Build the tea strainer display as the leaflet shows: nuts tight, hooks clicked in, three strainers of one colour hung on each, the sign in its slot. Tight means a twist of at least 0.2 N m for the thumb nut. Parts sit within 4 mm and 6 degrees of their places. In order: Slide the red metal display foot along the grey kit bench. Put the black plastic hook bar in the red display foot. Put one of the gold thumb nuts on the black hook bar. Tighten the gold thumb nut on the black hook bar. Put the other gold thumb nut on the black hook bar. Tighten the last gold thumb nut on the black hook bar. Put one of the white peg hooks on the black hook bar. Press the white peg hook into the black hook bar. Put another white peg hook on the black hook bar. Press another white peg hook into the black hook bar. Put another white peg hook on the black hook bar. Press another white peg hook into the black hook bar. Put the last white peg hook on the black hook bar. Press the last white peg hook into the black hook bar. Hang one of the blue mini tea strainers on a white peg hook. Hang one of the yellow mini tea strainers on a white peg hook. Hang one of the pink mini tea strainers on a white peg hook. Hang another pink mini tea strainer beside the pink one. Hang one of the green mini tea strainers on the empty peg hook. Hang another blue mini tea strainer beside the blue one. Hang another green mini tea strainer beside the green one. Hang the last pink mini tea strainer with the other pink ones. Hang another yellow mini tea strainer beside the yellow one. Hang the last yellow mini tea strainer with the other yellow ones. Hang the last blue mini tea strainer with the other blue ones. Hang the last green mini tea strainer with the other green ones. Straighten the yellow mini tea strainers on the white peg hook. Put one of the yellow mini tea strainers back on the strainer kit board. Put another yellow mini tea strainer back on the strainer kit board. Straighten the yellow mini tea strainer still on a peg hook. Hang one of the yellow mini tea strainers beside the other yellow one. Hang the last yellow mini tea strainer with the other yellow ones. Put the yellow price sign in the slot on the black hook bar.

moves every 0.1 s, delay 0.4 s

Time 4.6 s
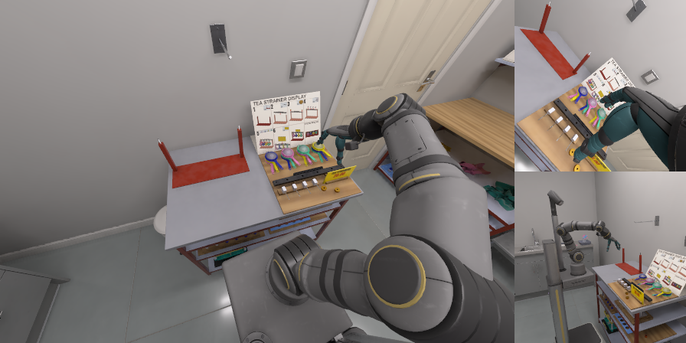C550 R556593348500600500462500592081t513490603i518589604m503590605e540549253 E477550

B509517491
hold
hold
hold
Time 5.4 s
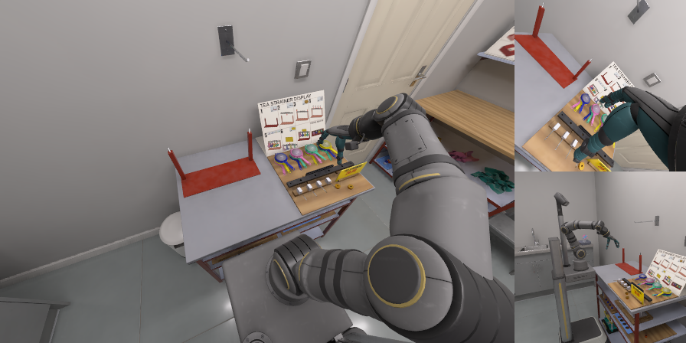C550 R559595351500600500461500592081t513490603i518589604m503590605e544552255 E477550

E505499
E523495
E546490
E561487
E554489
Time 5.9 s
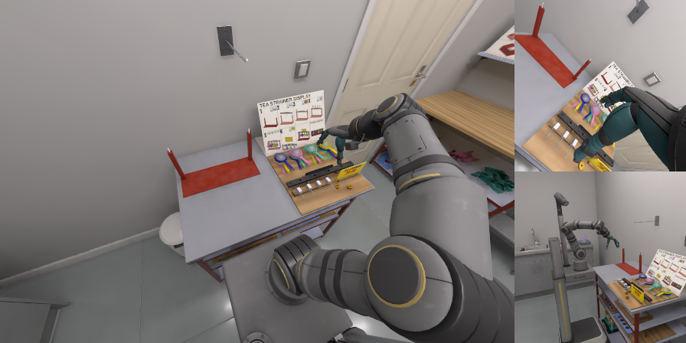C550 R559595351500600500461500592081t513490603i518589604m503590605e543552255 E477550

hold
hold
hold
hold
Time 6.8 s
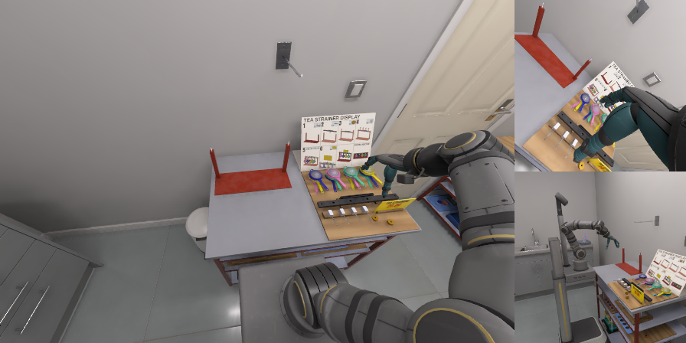C547 R586594330500600500487500599081t513490603i518589604m503590605e547551241 E492547

Rt549548489i503521488m500519496
Rt544570472i504527481m500530487
Rt512577460i504524481m500530483
Rt489558466i502515486m500517489
Rt485531480i501504496m500509492
Rt494510492i500498502
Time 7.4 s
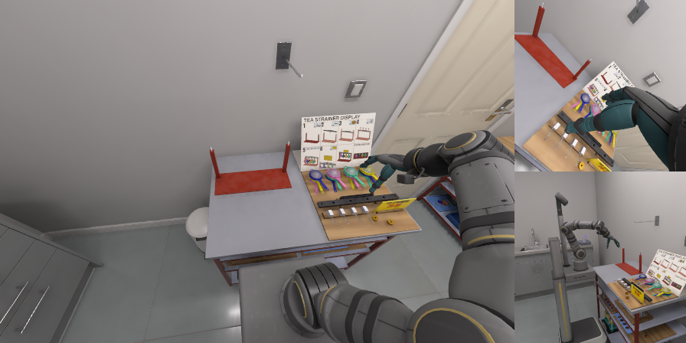C547 R586594330500600500487500599073t550516602i519601598m503602604e547551241 E492547

Rt497503498i499482511m501492505
Rt500499502i498463511m501470512
Rt501497503i498455503m501453508
Rt502496503i498466495m500455499
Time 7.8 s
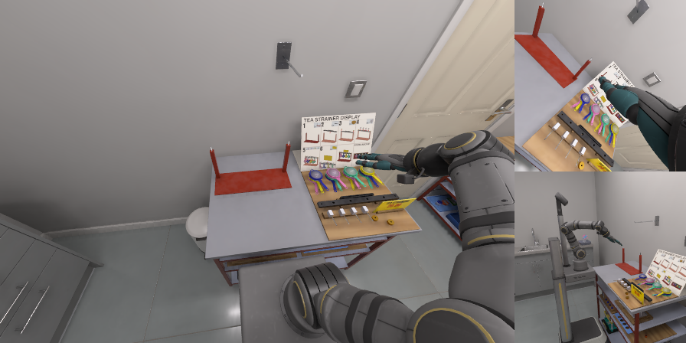C547 R586594330500600500487500599027t553583564i522619583m503626589e547551241 E492547

Rt502497502
Ri500494496
Rm500496498
Ri500499499
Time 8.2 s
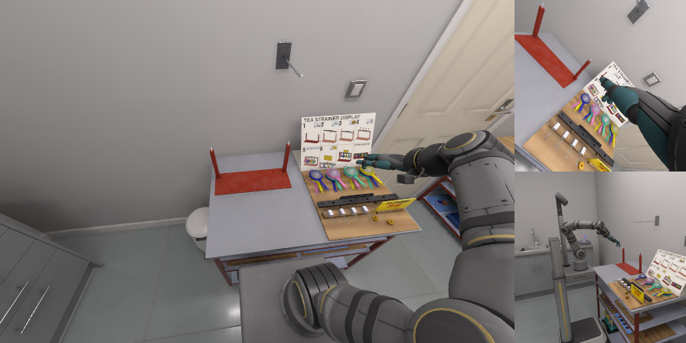C547 R586594330500600500487500599000t553582566i520578594m504590600e547551241 E492547

R496503505
R489507511
R477513522
R465520534
R454527544
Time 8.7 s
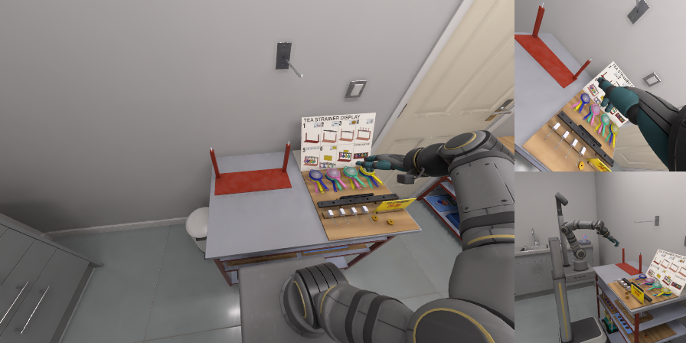C547 R586594330500600500487500599000t554580567i520568588m504571593e547551241 E492547

R446533551
R440536554501500500500
R437538556502501500500
R435539555504501500500
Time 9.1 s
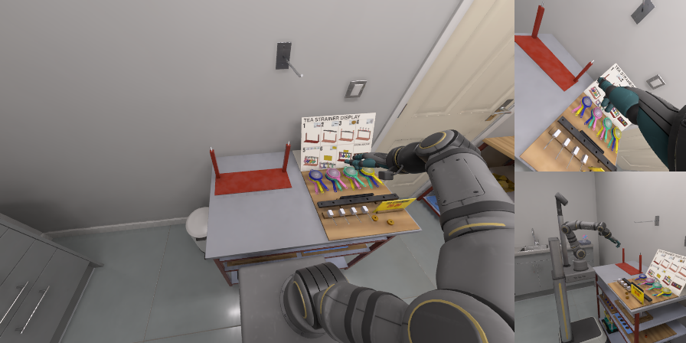C547 R579598336500600500487500599000t554580567i519568588m504571593e546550243 E492547

R435539555505501500500
R435540554506501500500
R435540553506501499500
R434541552507501499500
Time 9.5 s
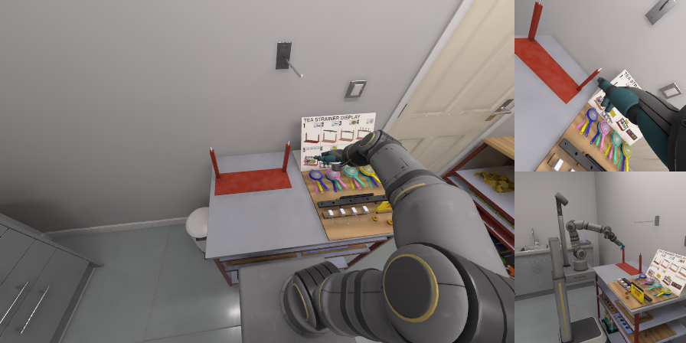C547 R561609353500600500487500599000t554580567i519568588m504571593e544547253 E492547

R434542552508501500500
R434543551509501501500
R435544550510501501500
R436545550511501502500
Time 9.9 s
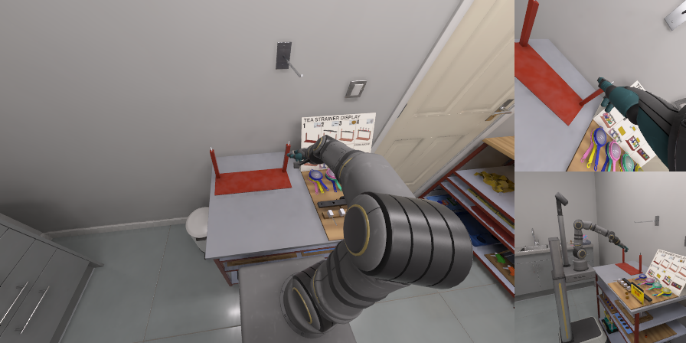C547 R542623370501600505488495599000t554580567i519568588m504571593e540547268 E492547

R437546549511500502500
R438548549512500503500
R439549549513499503500
R445552547512499504500
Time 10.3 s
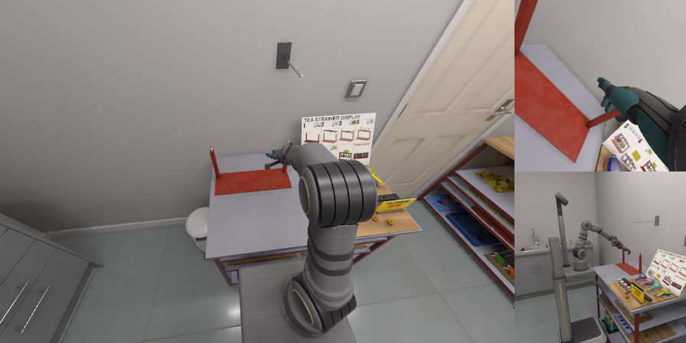C547 R521637386501599514489486598000t554580567i519568588m504571593e529551286 E492547

R453555543511499504500
R467556536508499503500
R480554529
R491547522
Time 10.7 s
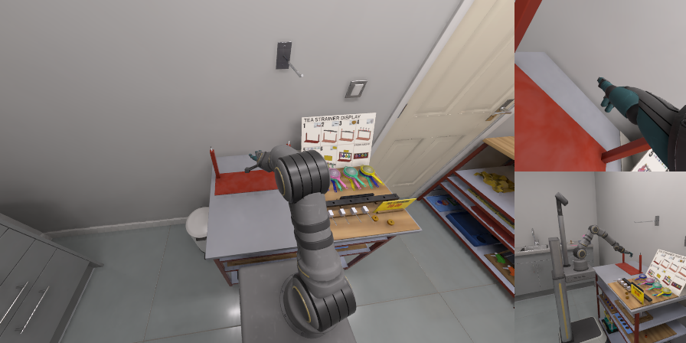C547 R502652402499597526489475596000t554580567i519568588m504571593e523562304 E492547

R497539517
R499527512
hold
hold
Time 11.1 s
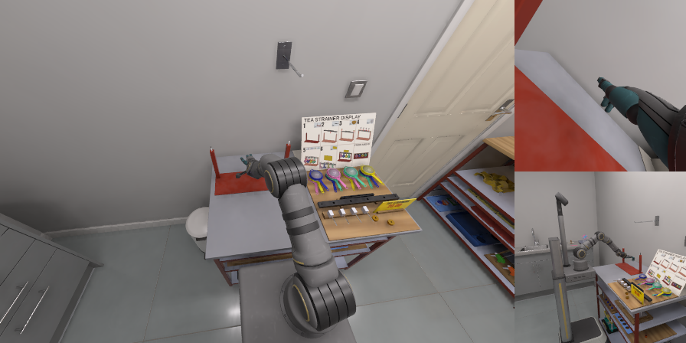C547 R492669413496594533489467594000t554580567i519568588m504571593e519579318 E492547

R501501501
hold
hold
hold
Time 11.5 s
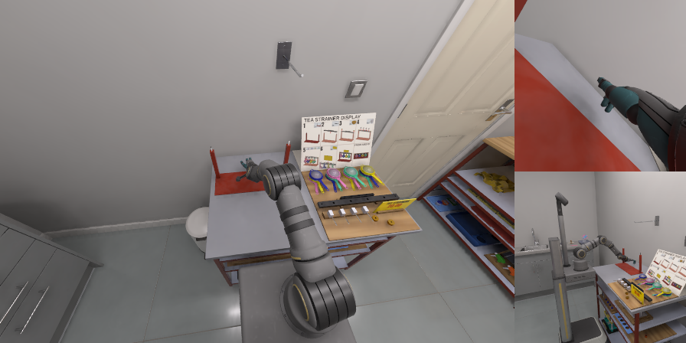C547 R491678417496594533489466594000t554580567i519568588m504571593e518589322 E492547

hold
hold
hold
R501499500
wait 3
R500502500
R500504500
R500506499
R501507499
R501507499
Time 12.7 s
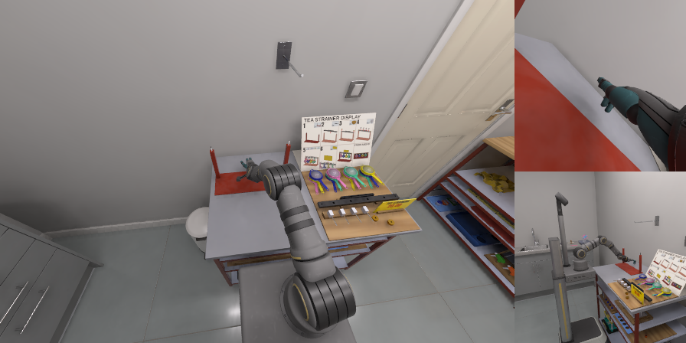C547 R491678417496594534489466593000t554580567i519568588m504571593e518590323 E492547

R501507499
R500508499
R501508499
R501508500
